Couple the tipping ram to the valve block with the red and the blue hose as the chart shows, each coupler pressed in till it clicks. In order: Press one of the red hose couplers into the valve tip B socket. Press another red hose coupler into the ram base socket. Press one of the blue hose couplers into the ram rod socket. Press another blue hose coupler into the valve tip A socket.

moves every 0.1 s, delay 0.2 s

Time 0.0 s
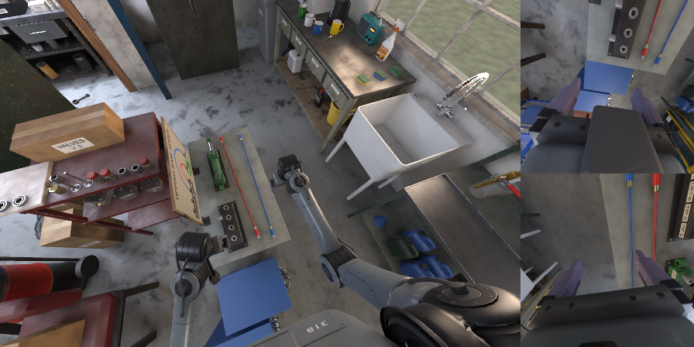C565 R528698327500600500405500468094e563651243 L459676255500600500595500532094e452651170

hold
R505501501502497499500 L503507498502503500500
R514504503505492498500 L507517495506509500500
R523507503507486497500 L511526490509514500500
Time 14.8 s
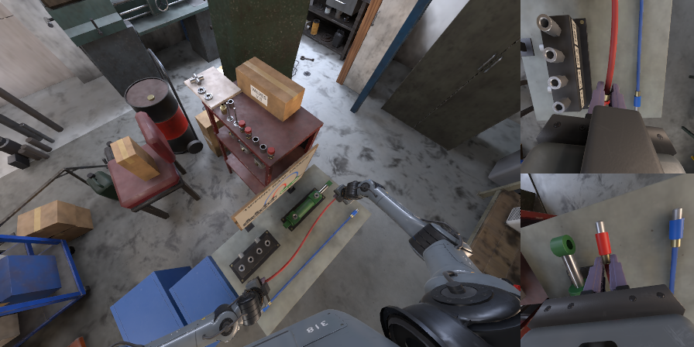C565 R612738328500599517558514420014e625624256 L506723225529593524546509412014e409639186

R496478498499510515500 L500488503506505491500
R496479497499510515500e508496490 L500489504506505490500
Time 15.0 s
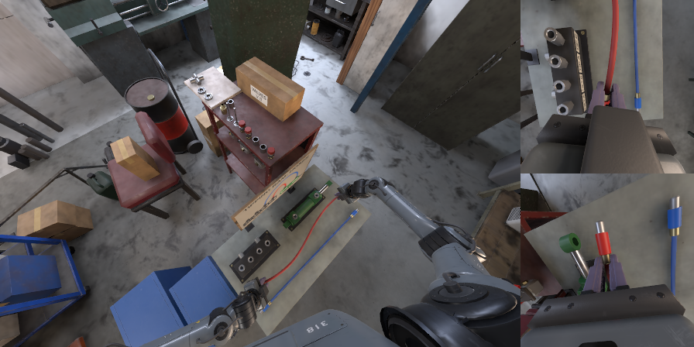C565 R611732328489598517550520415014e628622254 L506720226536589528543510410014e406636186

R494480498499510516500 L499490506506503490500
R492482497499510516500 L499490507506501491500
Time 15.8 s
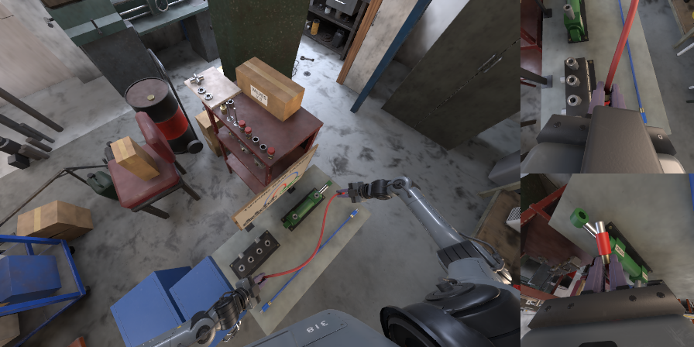C565 R604717326454586523511531406014e632621246 L506712232559570540544513411014e398631183

R480490495499510515500 L500494514505493490500e502502499
R477491493499510515500 L500495516505491490500
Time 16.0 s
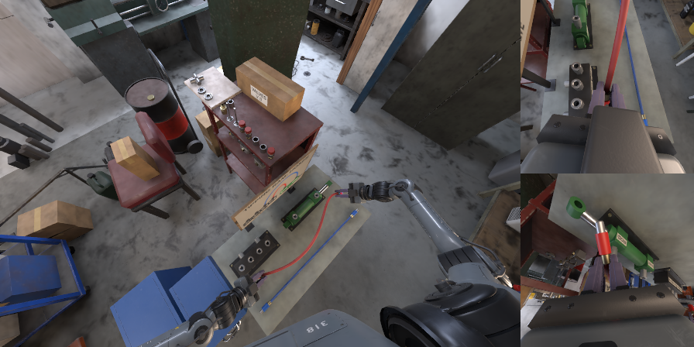C565 R599713325444579526498530405014e631623242 L505710235563563546549513414014e398630182

R473493490499510515500 L501496518505489491500
R471494490500510515500 L501497519506487491500
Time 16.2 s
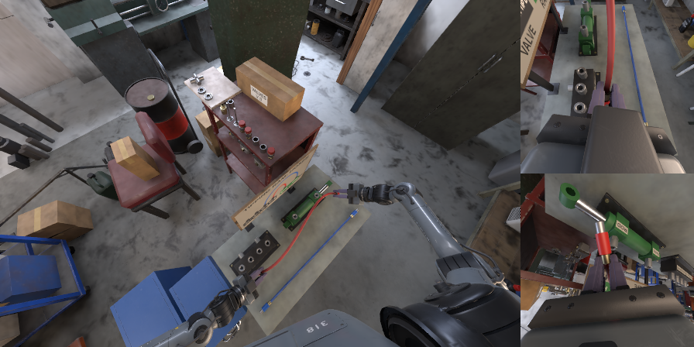C565 R594711324438572530487529405014e630626237 L505709239565556552555512417014e399631182

R470494489500510515500 L501496520506486491500
R470495489499510515500 L501497520506486491500
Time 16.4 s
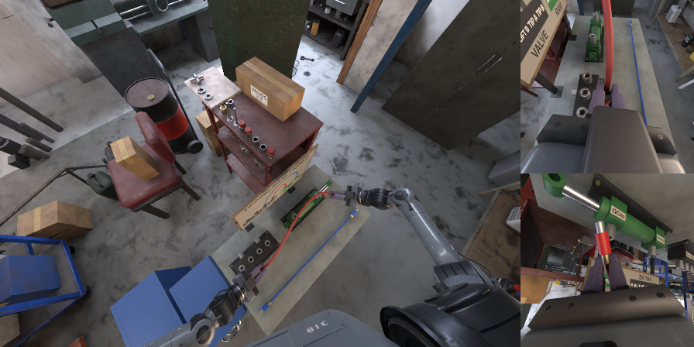C565 R588710321432565535476526406014e627629231 L505708243564549560563511423014e402634180

R469496488499510515500e476518474 L501497521506486491500
R468496487500510515500 L503498520506486491500
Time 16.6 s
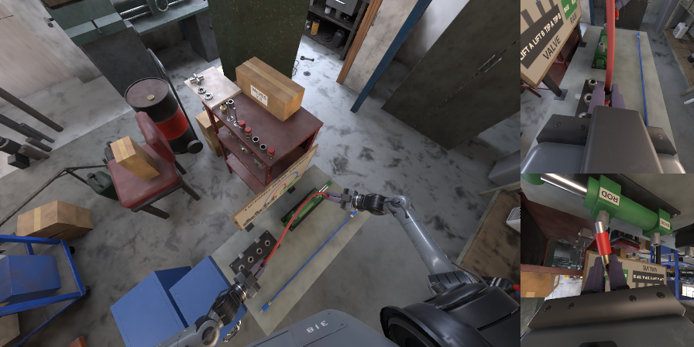C565 R581708319428557540467522408014e623632226 L506707247560541568572510431014e407636178

R466497483500509514500 L504498520506486492500
R465498482499508513500 L505499521506485493500
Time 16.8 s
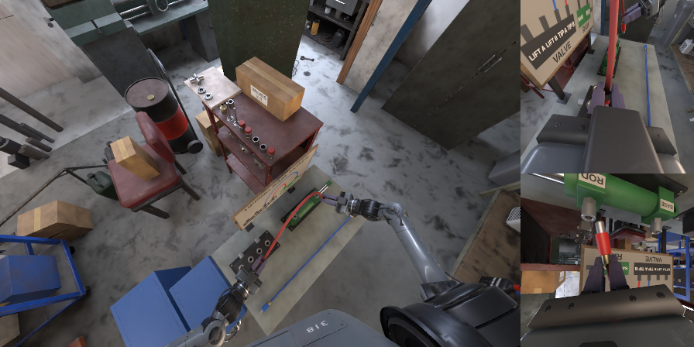C565 R574708316425549545457517411014e617636219 L506707252555534576579507439014e413640176

R464500481499508513500 L506500521506485494500
R465501480500508512500 L506501520506486494500
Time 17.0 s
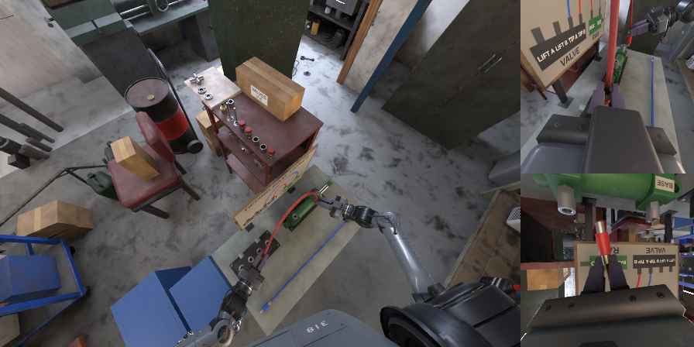C565 R567707312424541550450512414014e611639213 L507706257548527583586505449014e420643175

R468504481500506509500 L506504517504489495500
R472506483500504506500 L506506514503492497500
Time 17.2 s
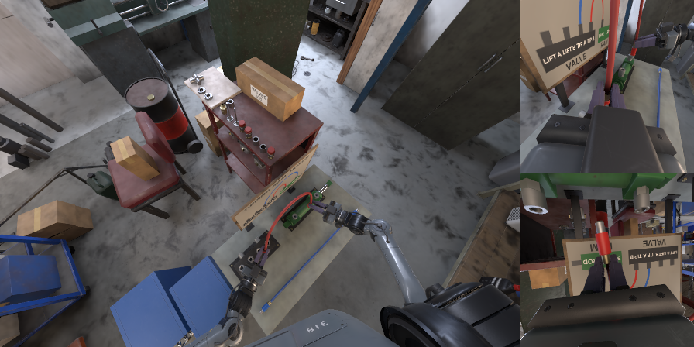C565 R559707308424534555444506418014e604640207 L508707262540520589591503459014e429646174

R479507487500503504500 L505507512502495498500
R485507490 L504508508
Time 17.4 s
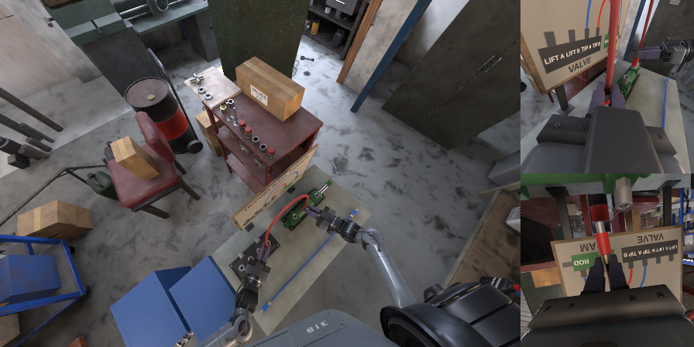C565 R552708304424529558440502420014e600641203 L510708265533517593594501466014e436648175

R492505495 L503505504
hold
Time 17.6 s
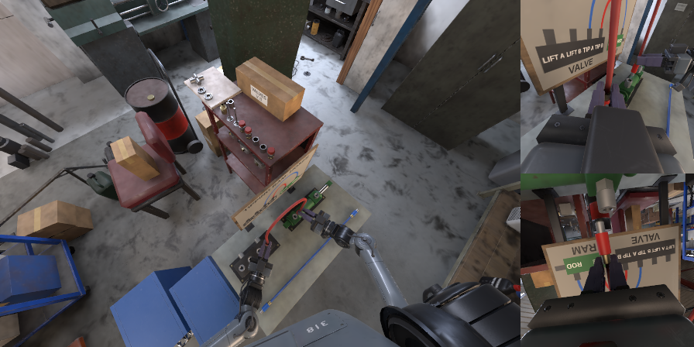C565 R548710301425527560438501421014e597642202 L511709267531515594595500469014e440649176

hold
R500500500
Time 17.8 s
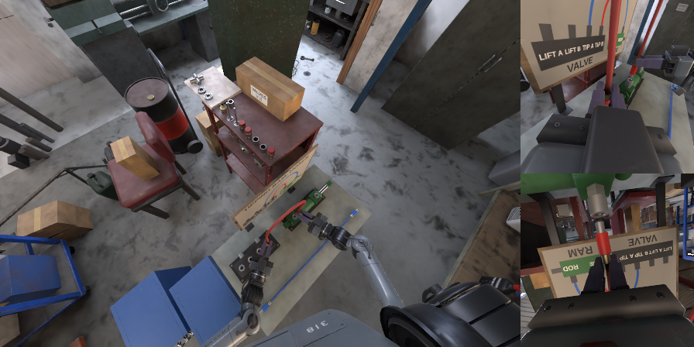C565 R546711300425527560438501421014e597642202 L511710268531515594595500469014e440649176

hold
hold
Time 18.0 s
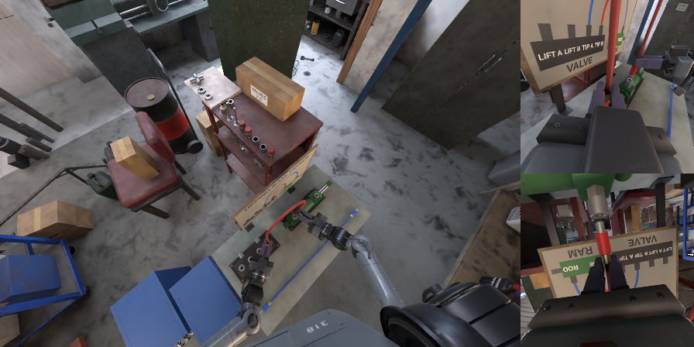C565 R546711300424527560438501421014e597642202 L511710268531515594595500469014e440649176

hold
hold
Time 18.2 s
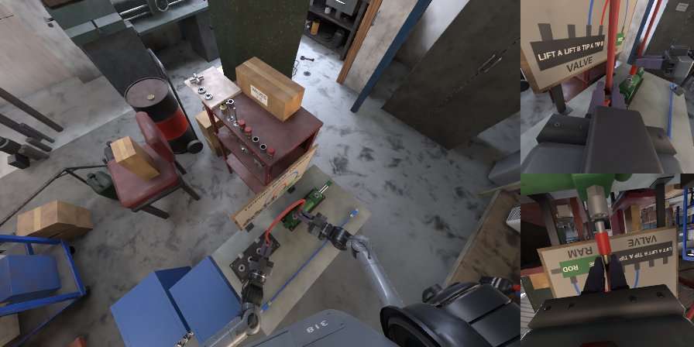C565 R546711300424528559438501421014e597642202 L511710268531515594595500469014e440649176

R500500499 L499500500
R500501497 L499502499
R500503498 L500504499
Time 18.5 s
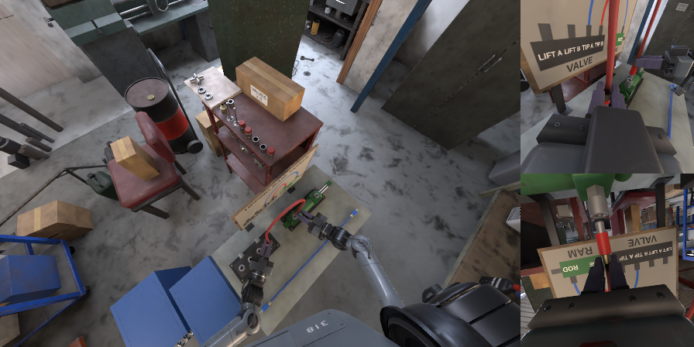C565 R546711300424528559438501421014e597642202 L511710268531515594595500469014e440649176

R500506499 L500507499
R500509501 L500509500
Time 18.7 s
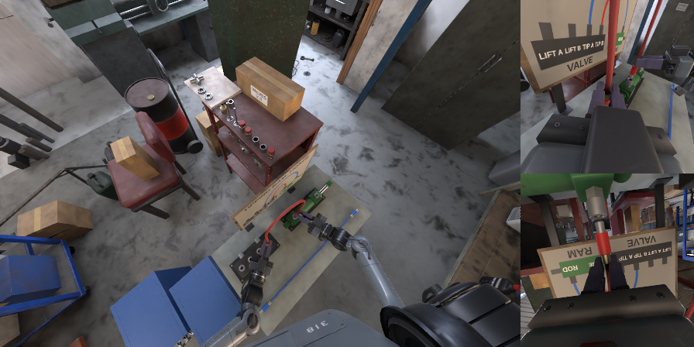C565 R546711299424528559438501421014e597642201 L511711268531515594595500469014e441649176

R500511500 L500510500
R501511498499500500500 L499511499499500501500
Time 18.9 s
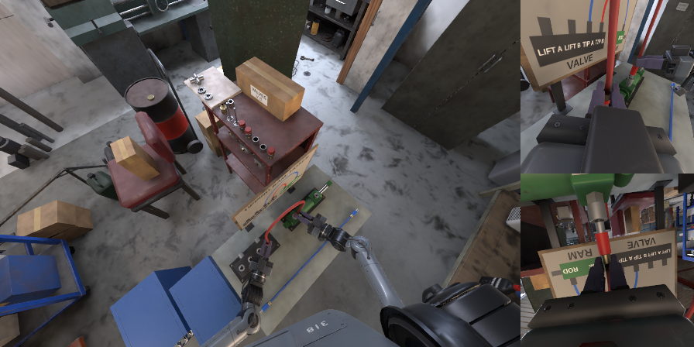C565 R546713299424527559438501421014e597642202 L511713268531515594595500469014e441649176

R502513497498500499500 L498513498498500502500
R502513496497500498500 L497514497
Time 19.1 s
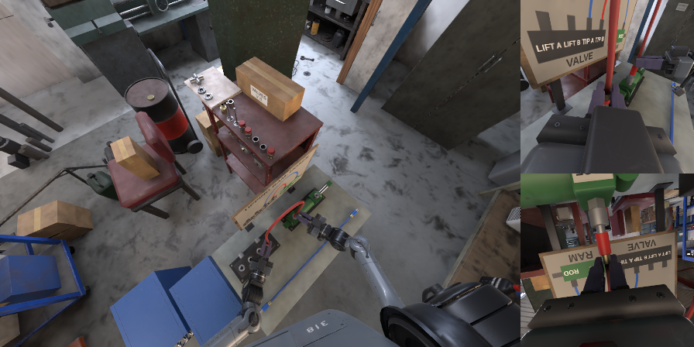C565 R546715300424527560438500421014e597643204 L511715268531515594595500469014e444650177

R502514495 L496516496497500502500
R502513495 L496515496
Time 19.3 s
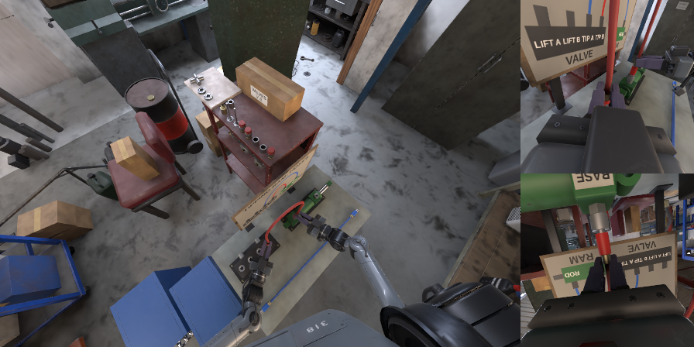C564 R547717299424527559438500421014e597643205 L511716268531514594595500469014e445650177

R501512495497500498500 L496514496
R501512495 L496513496
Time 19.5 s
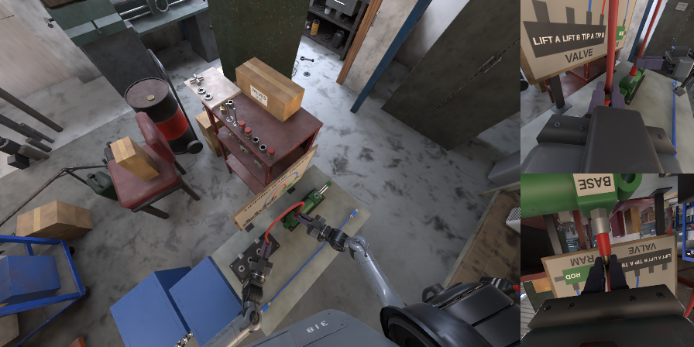C564 R547718299424527559439500421013e597643206 L511717267531514594595500469014e446650177

R500512495 L496513496
hold
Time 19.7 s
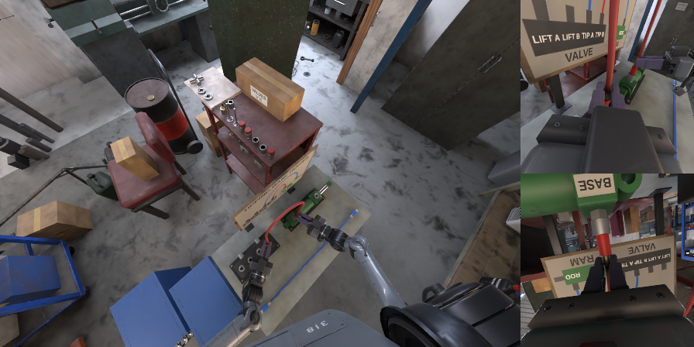C564 R547718299424526559439500421013e598643206 L511718267531514594595500469014e446650177

R500511495 L496512496
R499507497497501497500 L497508498496499502500
R498503499499501498500 L498503499498500501500
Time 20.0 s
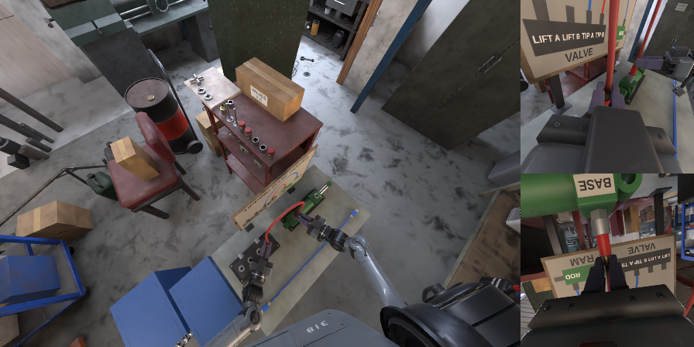C564 R547718299424526559439500421013e598643206 L511718267531514594595500469014e446650177

R498501500 L499500500
R497499501499500500500 L499499501499500500500e498499504
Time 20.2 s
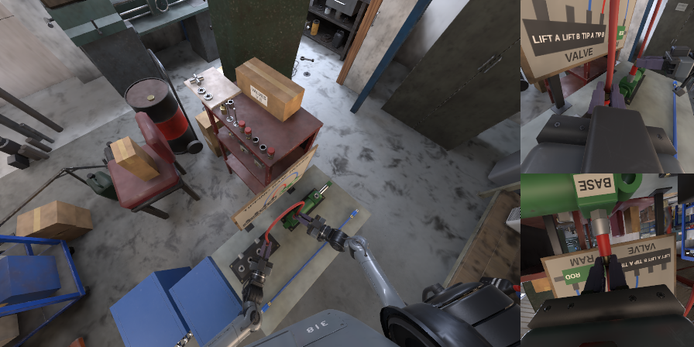C564 R547718299424527559439500421013e597643206 L511718267531514594595500469014e446650177

R498499501500500500500 Le499499504
hold
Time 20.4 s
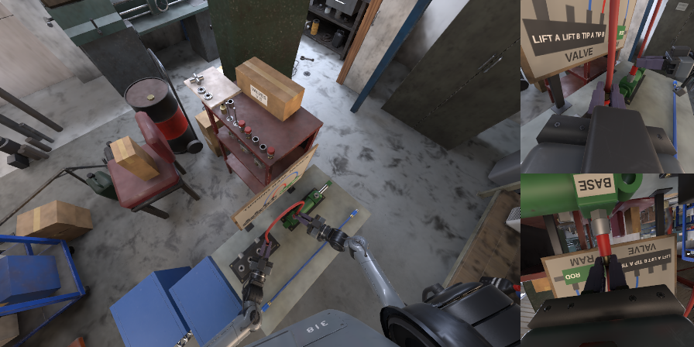C565 R547717299424527559438501421013e597643206 L511717268531515594595500469014e445650178

hold
R498500501
